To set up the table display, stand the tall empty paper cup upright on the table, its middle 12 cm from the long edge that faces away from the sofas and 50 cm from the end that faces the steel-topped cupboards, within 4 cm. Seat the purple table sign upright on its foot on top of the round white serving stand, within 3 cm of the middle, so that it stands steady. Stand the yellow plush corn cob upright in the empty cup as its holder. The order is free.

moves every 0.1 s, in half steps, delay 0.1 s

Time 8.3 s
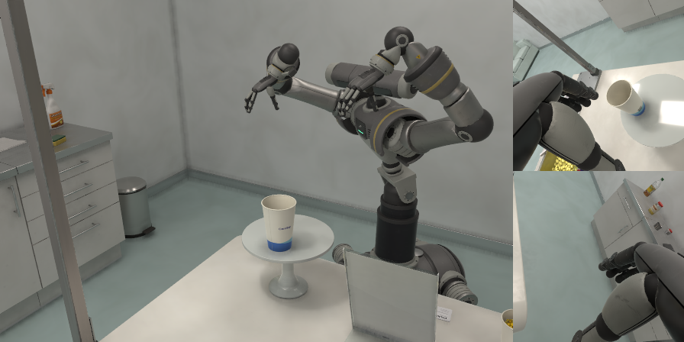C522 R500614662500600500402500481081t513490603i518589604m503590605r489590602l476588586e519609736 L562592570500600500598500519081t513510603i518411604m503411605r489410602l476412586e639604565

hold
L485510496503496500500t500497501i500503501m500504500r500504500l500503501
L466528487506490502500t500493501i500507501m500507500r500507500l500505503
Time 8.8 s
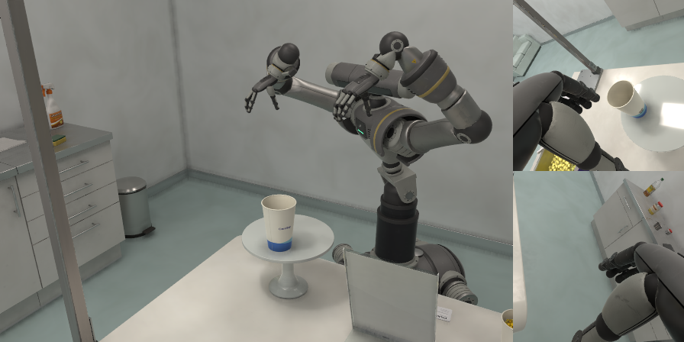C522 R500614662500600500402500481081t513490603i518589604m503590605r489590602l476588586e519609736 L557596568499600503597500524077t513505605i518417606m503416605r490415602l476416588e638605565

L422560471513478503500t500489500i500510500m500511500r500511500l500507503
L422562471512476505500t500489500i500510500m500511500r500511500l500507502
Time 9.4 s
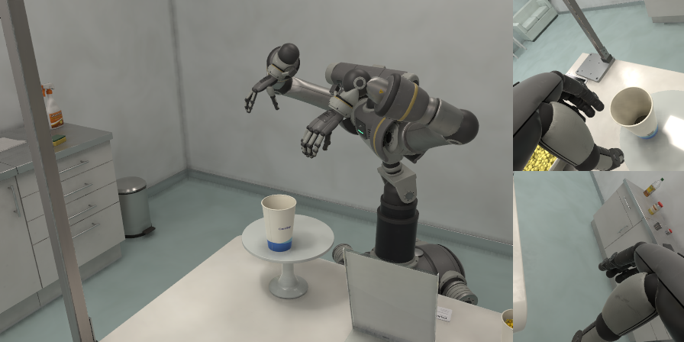C522 R500614662500600500402500481081t513490603i518589604m503590605r489590602l476588586e519609736 L531617559493598516587498549040t513484604i518432605m503430605r490431602l477430592e629604563

L422562471515476504500r500501500
L421562472513476503500t500502500i500501500
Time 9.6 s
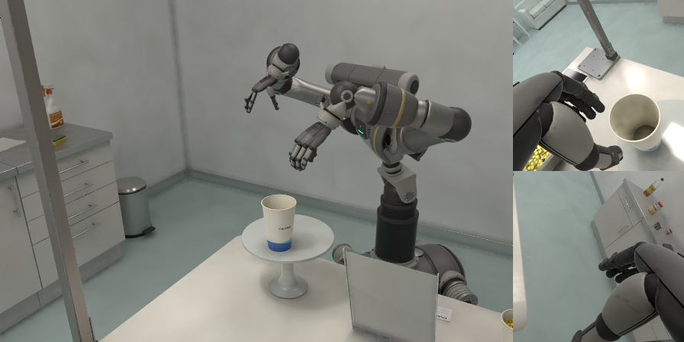C522 R500614662500600500402500481081t513490603i518589604m503590605r489590602l476588586e519609736 L522624556490597521583496556041t513487604i518433605m503432605r490432602l477430592e624603563

L421562472512478505500
L424560472512478505500
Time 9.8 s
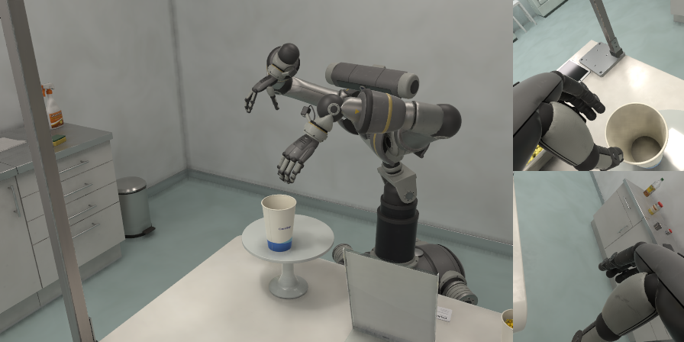C522 R500614662500600500402500481081t513490603i518589604m503590605r489590602l476588586e519609736 L513631553487596525577494563041t513487604i518433605m503433605r490433602l477431592e617600563

L434550476510480506500
L450538484507484504500
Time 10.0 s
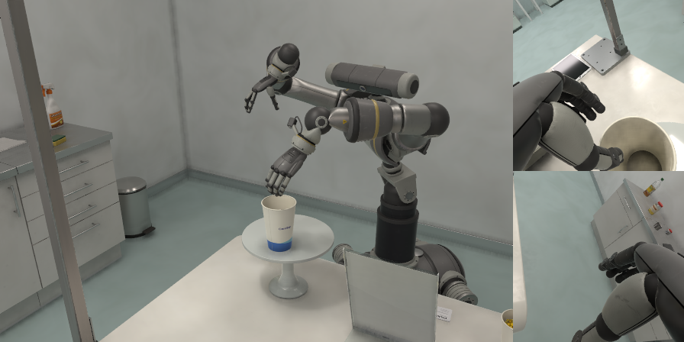C522 R500614662500600500402500481081t513490603i518589604m503590605r489590602l476588586e519609736 L505637550484595528572492569042t513488604i518433605m503433605r490433602l477431592e609599564

L471522491503490503500
hold
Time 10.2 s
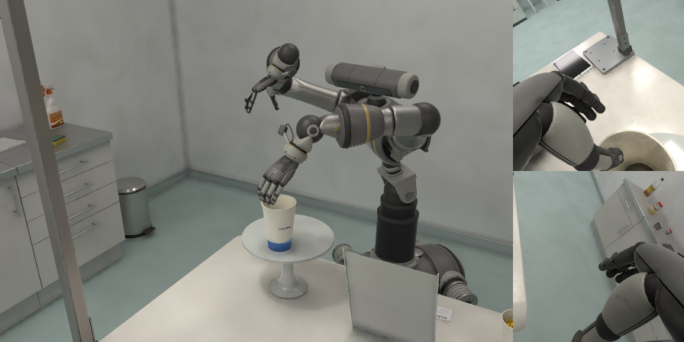C522 R500614662500600500402500481081t513490603i518589604m503590605r489590602l476588586e519609736 L500641548482594529568491572042t513488604i518433605m503433605r490433602l477431592e604599565

L498500499502500501500
hold
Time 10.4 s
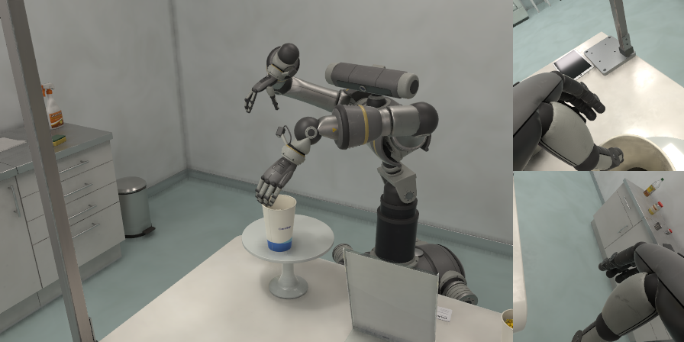C522 R500614662500600500402500481081t513490603i518589604m503590605r489590602l476588586e519609736 L499641548481594529568491573042t513488604i518433605m503433605r490433602l477431592e602599565

Ll500499500
L500512500t500497500i500504500m500504500r500504500l500503500
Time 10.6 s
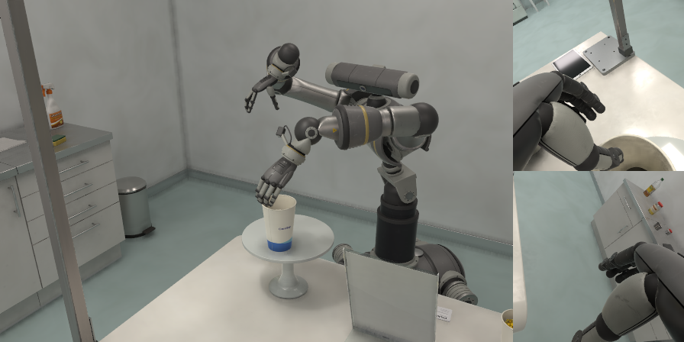C522 R500614662500600500402500481081t513490603i518589604m503590605r489590602l476588586e519609736 L499641548481593530568491573042t513488604i518433605m503433605r490433602l477431592e602599565

L502530501t500495500i500505500m500505500r500505500l500507500
L503546500i500505500m500505500r500505500l500509500
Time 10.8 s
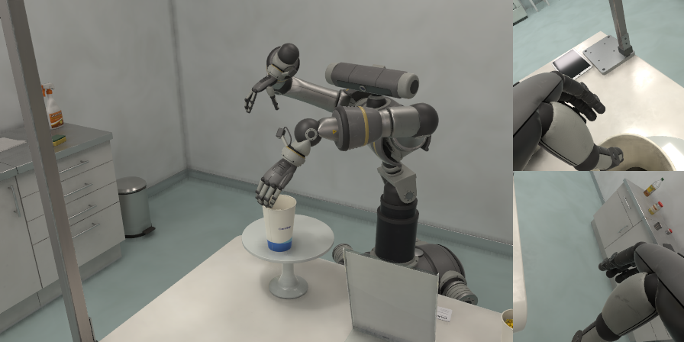C522 R500614662500600500402500481081t513490603i518589604m503590605r489590602l476588586e519609736 L499643548481594530568491573039t513487604i518435605m503435605r490434602l477432592e602600565

L503552500t500496500i500505500m500505500r500505500l500504500
L502550501t500496500i500505500m500504500r500505500l500503500
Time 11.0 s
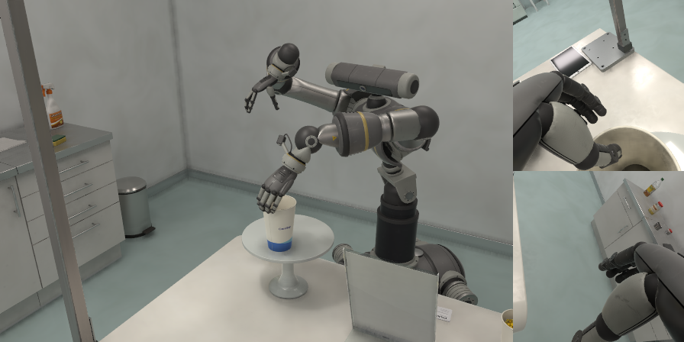C522 R500614662500600500402500481081t513490603i518589604m503590605r489590602l476588586e519609736 L500649548481594530568491573032t513483604i518438605m504438605r490438602l477438592e603601564

L502542501t500496500m500503500
L500526500t500496499i500503499
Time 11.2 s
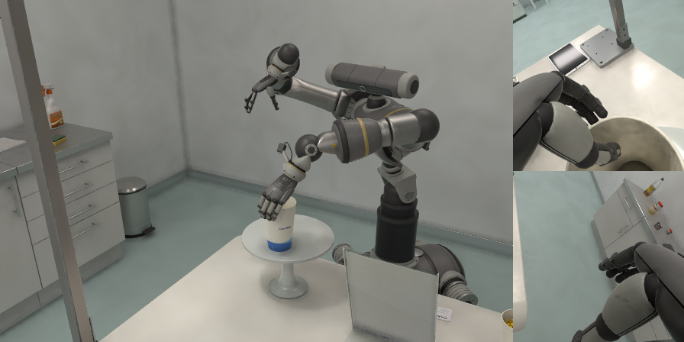C522 R500614662500600500402500481081t513490603i518589604m503590605r489590602l476588586e519609736 L500654548481594530568491573027t513481604i518441605m504441605r490441602l477439592e603603563

Lt501488497i500507498m500504499
L500502500t499500500i500501500m499500500
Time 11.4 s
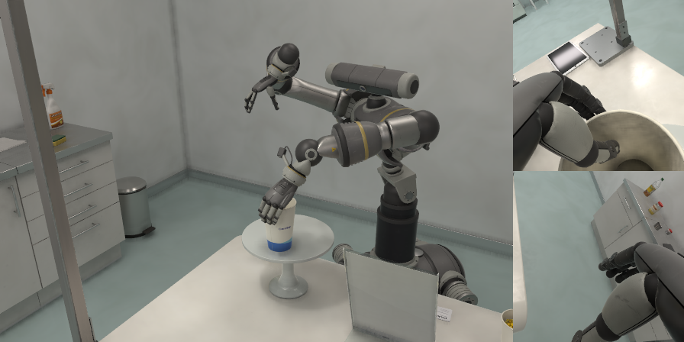C522 R500614662500600500402500481081t513490603i518589604m503590605r489590602l476588586e519609736 L500656548481594530568491573023t513479604i518443605m504442605r490442602l477440592e603604563

Lt500495500i500502500m500501500
Lt499505502i500497501m500499501
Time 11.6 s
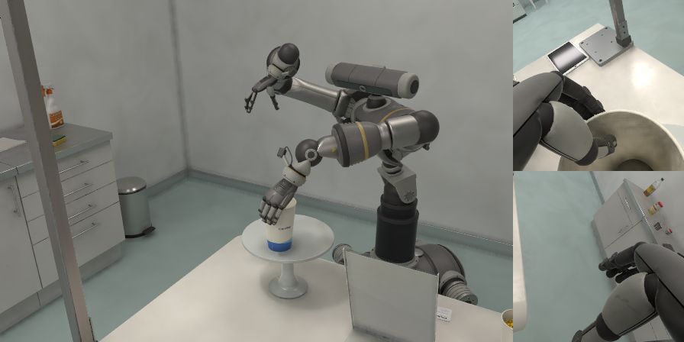C522 R500614662500600500402500481081t513490603i518589604m503590605r489590602l476588586e519609736 L500656548481594530568491573018t513475603i518446605m503443605r490442602l477440592e603604563

Lt500500501i500501501m500503501r500504500l500504500
Lt500497500i500503500m500505500r500505500l500505500
Lt500495500i500505500m500506500r500505500l500505500
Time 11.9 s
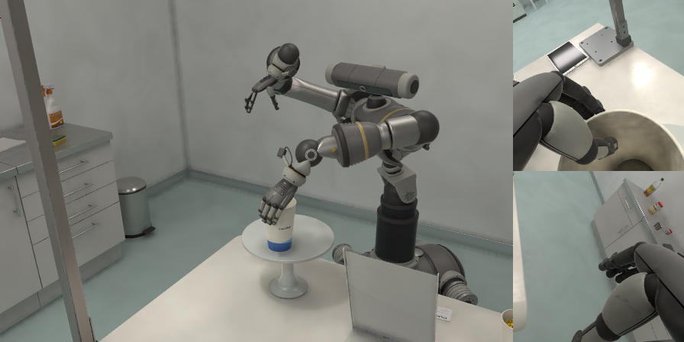C522 R500614662500600500402500481081t513490603i518589604m503590605r489590602l476588586e519609736 L500657548481594530568491573020t513477605i518445605m503443606r490443602l477441592e603604563

Lt500495500i500506500m500506500r500505500l500506500
Lt500496500m500505500r500505500l500506500
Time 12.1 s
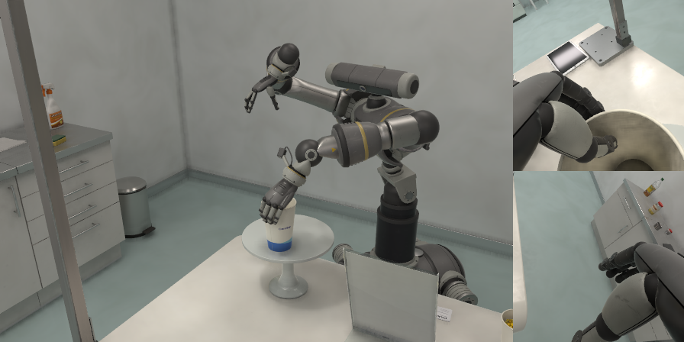C522 R500614662500600500402500481081t513490603i518589604m503590605r489590602l476588586e519609736 L500657548481594530568491573013t513473604i518448605m503447605r490446602l477444592e603604563

Lt500496500i500505500m500506500r500505500l500506500
Lt500496500i500506500m500506500r500505500l500506500
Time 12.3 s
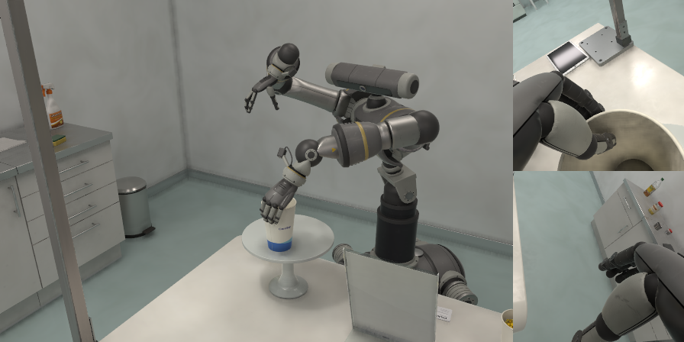C522 R500614662500600500402500481081t513490603i518589604m503590605r489590602l476588586e519609736 L500657548481594530568491573008t513471605i518451606m503451606r490449602l477448592e603604563

Lt500496500i500506500m500506500r500505500l500506500
Lt500496500r500505500
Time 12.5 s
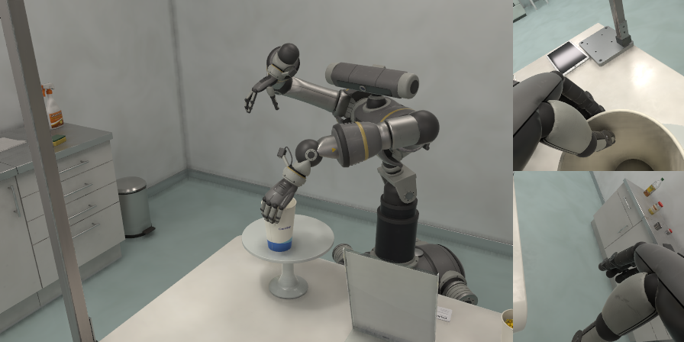C522 R500614662500600500402500481081t513490603i518589604m503590605r489590602l476588586e519609736 L500657548481594530568491573002t513469605i518454606m503454606r490452602l477452592e603604563

Lt500497499i500503499m500501499r500506500l500505500
Lt500492497i500504498m500501498r500506500l500505500
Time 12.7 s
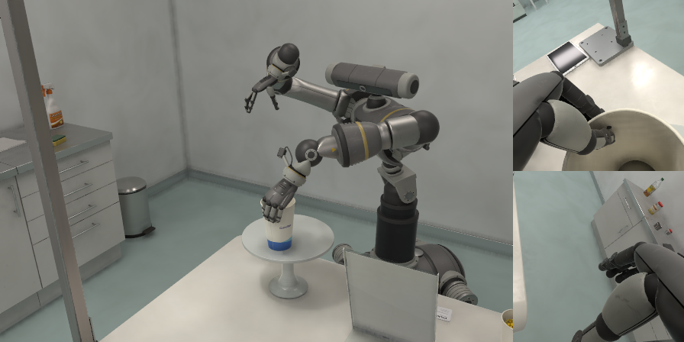C522 R500614662500600500402500481081t513490603i518589604m503590605r489590602l476588586e519609736 L500656548481594530568491573000t513468605i518456606m503457606r490455602l477455592e603604563

Lt501488495i499506497m500502498
Lt501488495m501503498
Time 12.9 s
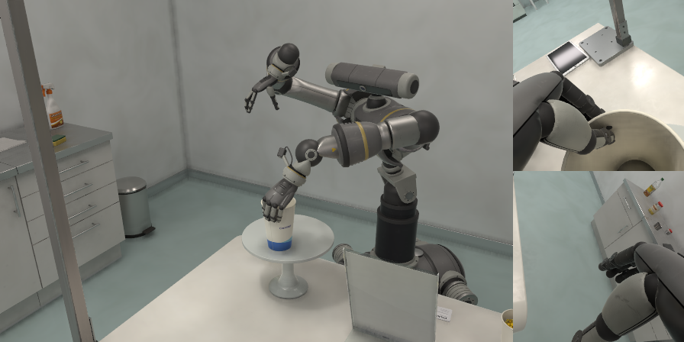C522 R500614662500600500402500481081t513490603i518589604m503590605r489590602l476588586e519609736 L500656548481594530568491573000t513468605i518456606m503456606r489459603l476458592e603604563

Li499508497m501504498
hold
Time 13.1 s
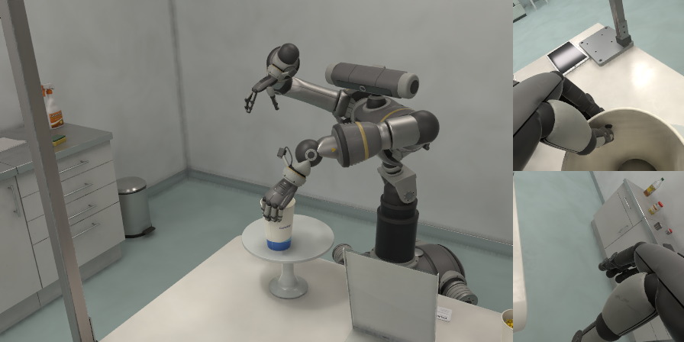C522 R500614662500600500402500481081t513490603i518589604m503590605r489590602l476588586e519609736 L500657548481594530568491573000t513466604i517455606m503456605r489461603l477460592e603604563

hold
L507472501m500504499
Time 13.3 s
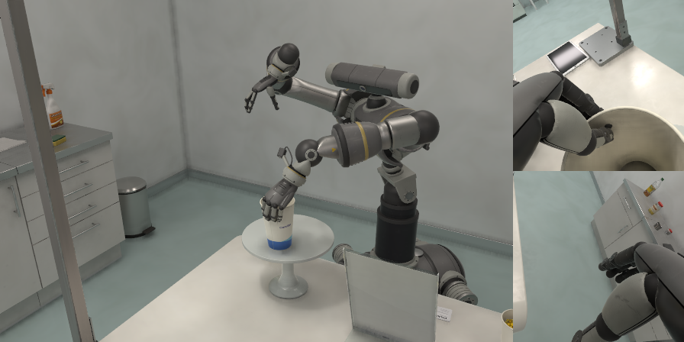C522 R500614662500600500402500481081t513490603i518589604m503590605r489590602l476588586e519609736 L500657548481594530568491573000t513466604i517456606m504456605r489461603l477460592e603604563

L520444501
L553442506
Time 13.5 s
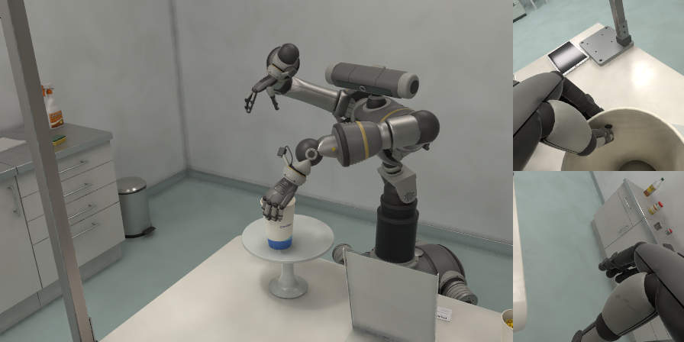C522 R500614662500600500402500481081t513490603i518589604m503590605r489590602l476588586e519609736 L500654548481594530568491573000t513467604i517456606m504457605r489461603l477460592e603603563

L584458509
L592476510500502500500
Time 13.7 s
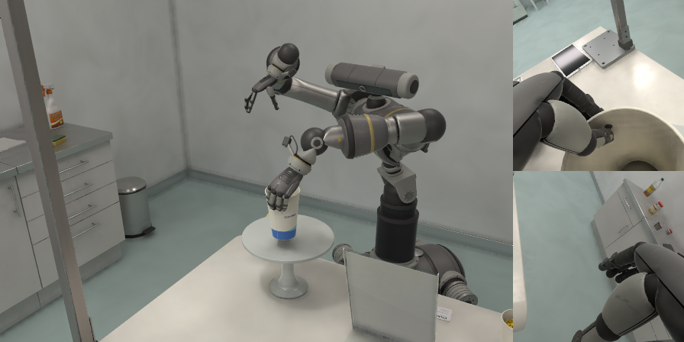C522 R500614662500600500402500481081t513490603i518589604m503590605r489590602l476588586e519609736 L506648549481594529568491573000t513467604i517456606m504457606r489461603l477460592e610603562

L586490510e577598471
L577500511e546654468
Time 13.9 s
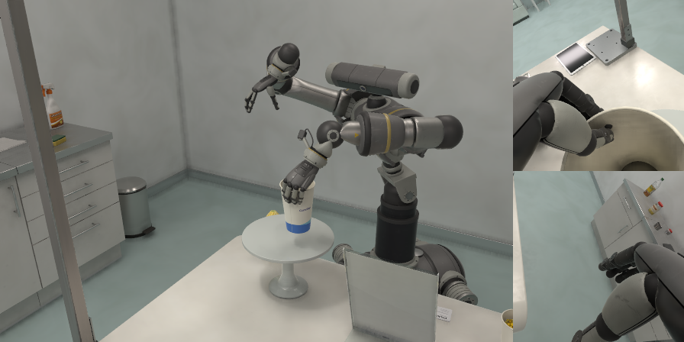C522 R500614662500600500402500481081t513490603i518589604m503590605r489590602l476588586e519609736 L516644550480593529568492573000t513467604i517456606m504457606r489461603l477460592e620609560

L563504512500502497500e499688476
L555506513e465678494
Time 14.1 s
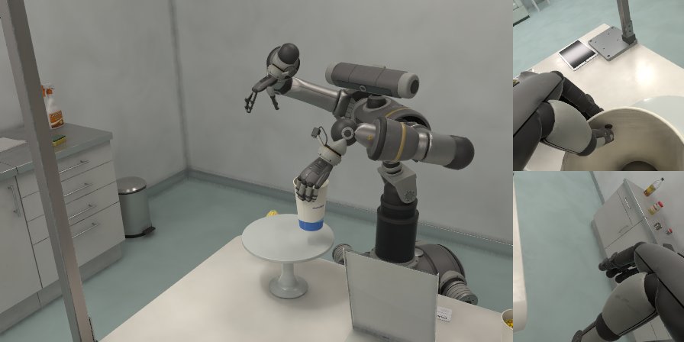C522 R500614662500600500402500481081t513490603i518589604m503590605r489590602l476588586e519609736 L525644551480593529568492572000t513467604i517456606m504457606r489461603l477460592e626626556

L556508511e471632509
L569518514e492606519
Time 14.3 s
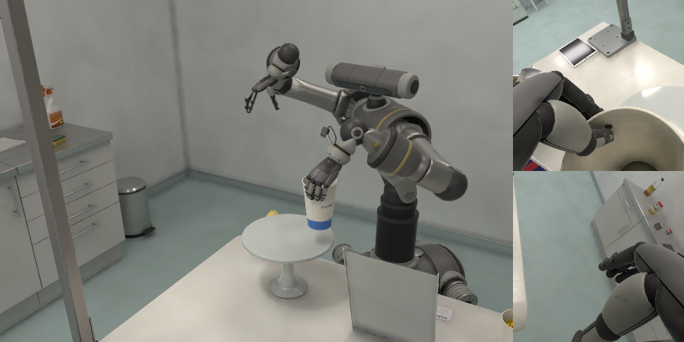C522 R500614662500600500402500481081t513490603i518589604m503590605r489590602l476588586e519609736 L531644552480593530569492572000t513467604i517456606m504457606r489461603l477460592e622646555

L587528521501502498500e523592525
L592546528501502498500e549582531
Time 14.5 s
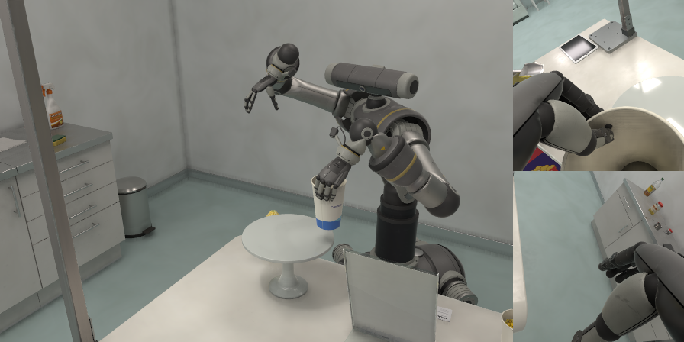C522 R500614662500600500402500481081t513490603i518589604m503590605r489590602l476588586e519609736 L538646554481594529569492572000t513467604i517456606m504457606r489461603l477460592e620658557

L584562534e565574537
L568576537500502497500e579564543
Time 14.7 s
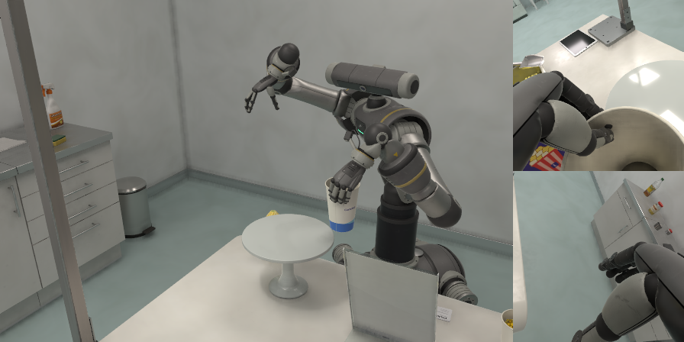C522 R500614662500600500402500481081t513490603i518589604m503590605r489590602l476588586e519609736 L548651557480593530570492571000t513467604i517456606m504457606r489461603l477460592e625668561

L554588532e584558550
L539596525e570562560
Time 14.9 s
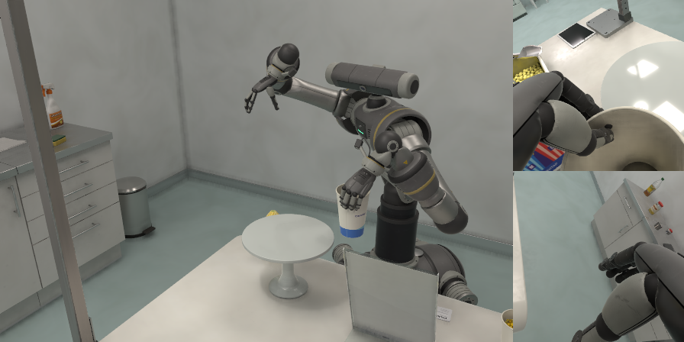C522 R500614662500600500402500481081t513490603i518589604m503590605r489590602l476588586e519609736 L556659562481593530570491571000t513467604i517456606m504457606r489461603l477460592e634675566

L529602519500502500500e555568568
L517606514
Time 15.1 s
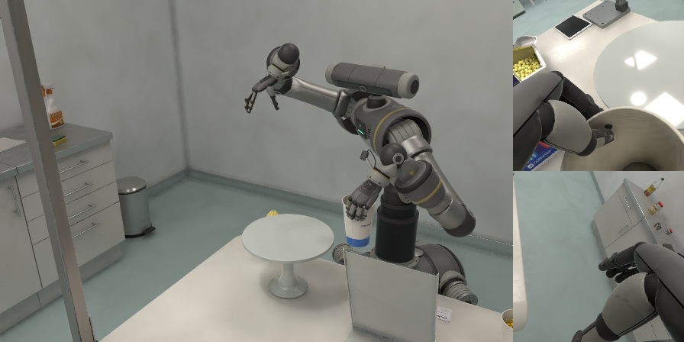C522 R500614662500600500402500481081t513490603i518589604m503590605r489590602l476588586e519609736 L560669564481594530570491571000t513467604i517456606m504457606r489461603l477460592e641682572

L509606508
L505590504
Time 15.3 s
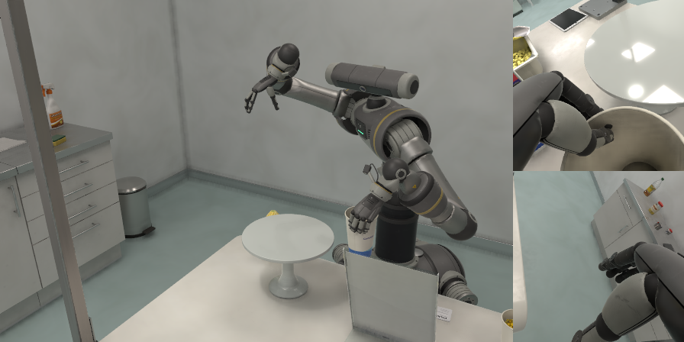C522 R500615662500600500402500481081t513490603i518589604m503590605r489590602l476588586e519609736 L562681566481593530571491570000t513467604i517456606m504457606r489461603l477460592e647690580

L503570503500502497500
L500542500
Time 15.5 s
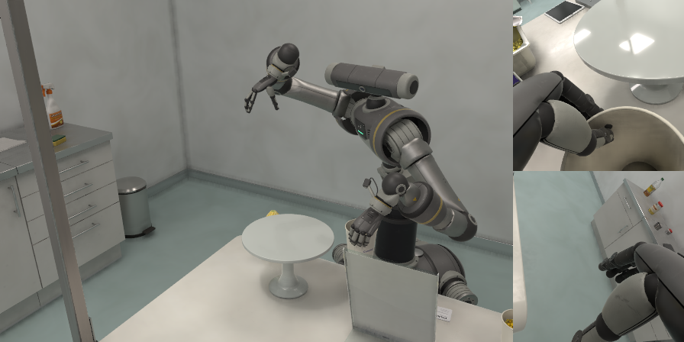C522 R500614662500600500402500481081t513490603i518589604m503590605r489590602l476588586e519609736 L563692567481593530571491570000t513467604i517456606m504457606r490461603l477460592e650694587

L498516499500500500500
L500502500
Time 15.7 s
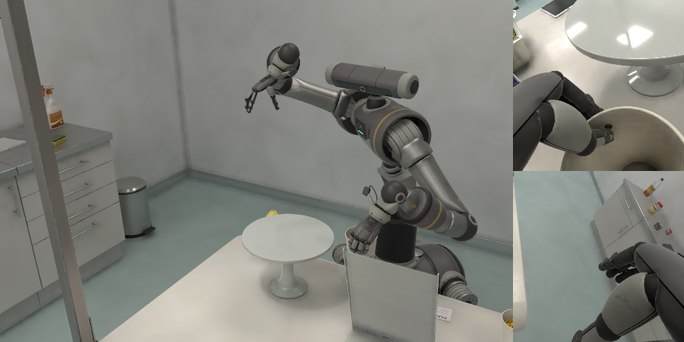C522 R500614662500600500402500481081t513490603i518589604m503590605r489590602l476588586e519609736 L563697567483594530572491569000t513467604i517456606m504457606r490461603l477460592e652695589

hold
L500500500
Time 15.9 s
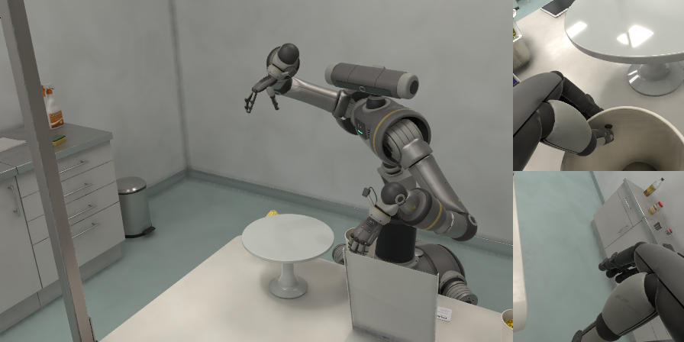C522 R500614662500600500402500481081t513490603i518589604m503590605r489590602l476588586e519609736 L563697567482594530572491569000t513467604i517456606m504457606r489461603l477460592e652696590

L503508500499500502500
L504518501499500504500
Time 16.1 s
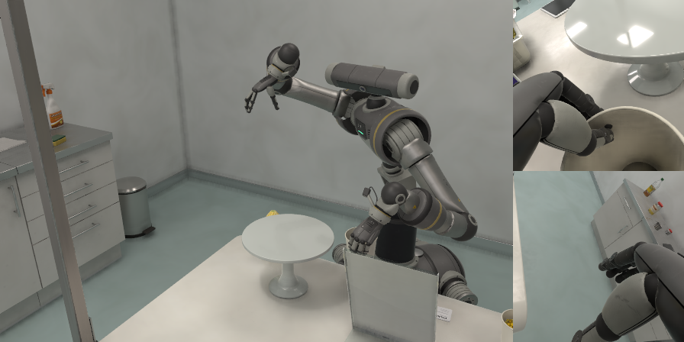C522 R500614662500600500402500481081t513490603i518589604m503590605r489590602l476588586e519609736 L563697567482594530572491569000t513467604i517456606m504457606r490461603l477460592e652696590

L507524504499500507500
L507526504498500506500
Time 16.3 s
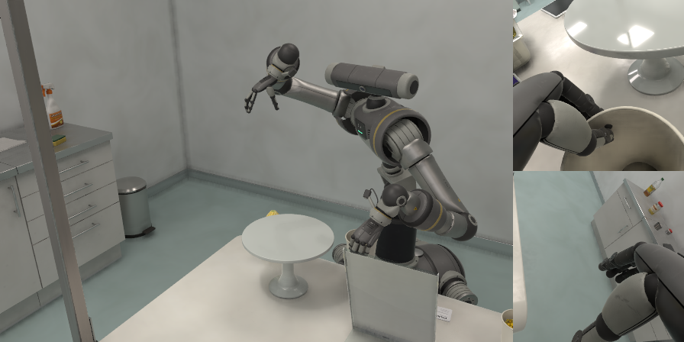C522 R500614662500600500402500481081t513490603i518589604m503590605r489590602l476588586e519609736 L563699567481594530572493569000t513467604i517456606m504457606r490461603l477460592e653697592

L506520502499500504500
hold
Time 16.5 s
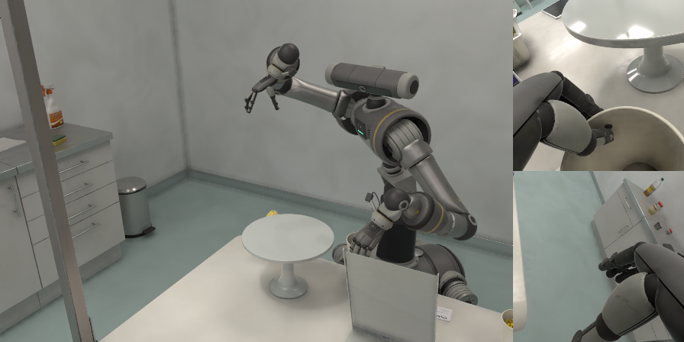C522 R500614662500600500402500481081t513490603i518589604m503590605r489590602l476588586e519609736 L564702567479593529572495569000t513467604i517456606m504457606r490461603l477460592e655699596

hold
hold
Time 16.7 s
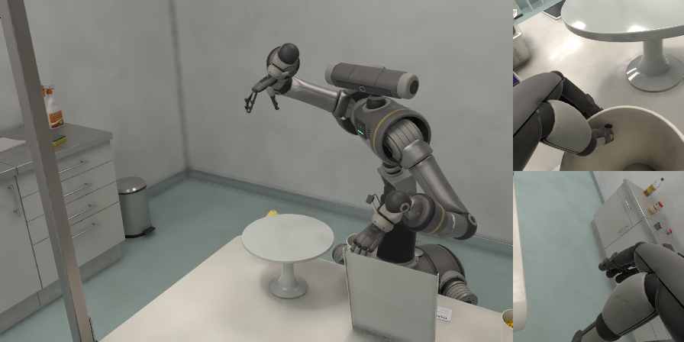C522 R500614662500600500402500481081t513490603i518589604m503590605r489590602l476588586e519609736 L564703567477593529572496569000t513467604i518456606m504457606r490461603l477460592e655699598

Lt501493498i500505498m500502499
Lt500498500i500502500m500501500
Lt500501500i500499500m500499500
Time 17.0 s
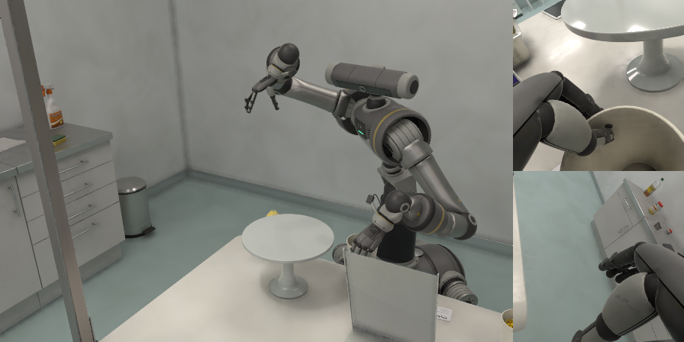C522 R500614662500600500402500481081t513490603i518589604m503590605r489590602l476588586e519609736 L564703567478593529572495569000t513467604i518456606m503457606r490461603l477460592e655699597

Lr500499500l500499500
Lt500501499i500497500m500499499r500498500l500498500
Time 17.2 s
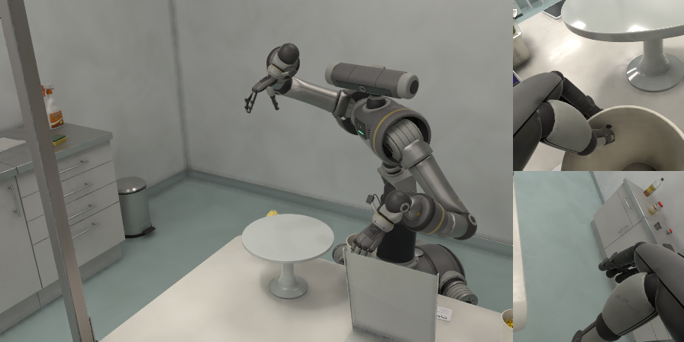C522 R500614662500600500402500481081t513490603i518589604m503590605r489590602l476588586e519609736 L564703567478593529572495569000t513468604i518455606m503456606r490461603l477460592e655699597

Li500498500m500498500r500497500
Lt500502499i500494499m500496500r500496500l500496500
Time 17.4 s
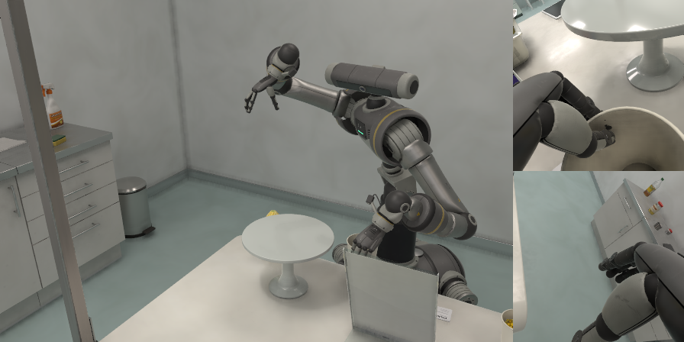C522 R500614662500600500402500481081t513490603i518589604m503590605r489590602l476588586e519609736 L564703567478593529572495569001t513469604i518456606m503456605r490460602l477459592e655699597

Lt499507500i500488498m500491500r500493500l499490501
Lt499509501i500487498m500491500r500490500l499489500
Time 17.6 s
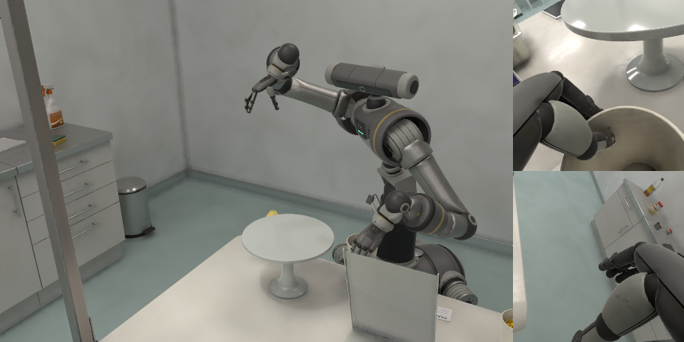C522 R500614662500600500402500481081t513490603i518589604m503590605r489590602l476588586e519609736 L564703567478593529572495569004t513470604i517454606m503453605r490458602l477457592e655699597

Lt500506501i500492500l500489500
Lt500502500i500498501r500492500
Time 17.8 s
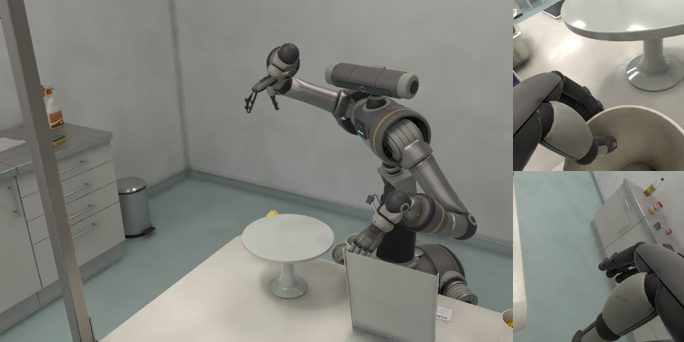C522 R500614662500600500402500481081t513490603i518589604m503590605r489590602l476588586e519609736 L564703567478593529572495569018t512476604i518445604m503447605r490451602l476449593e655699597

Lt500499500l501496499
Li500502500
